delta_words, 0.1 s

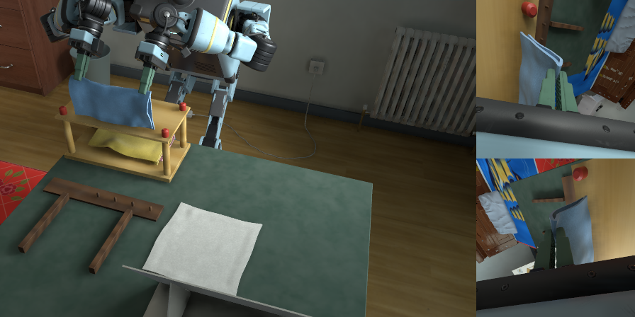R -406 686 1133, -17 76 -62, 20 64 74, 5. L -216 686 1081, -21 76 -61, -21 -65 -74, 4. Base. Camera 981, 4 65 76, 100 -7 0

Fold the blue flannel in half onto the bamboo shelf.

R down 13 away 2 tipnear 1 close 5 L down 14 away 3 tipnear 1 close 4 B500500500
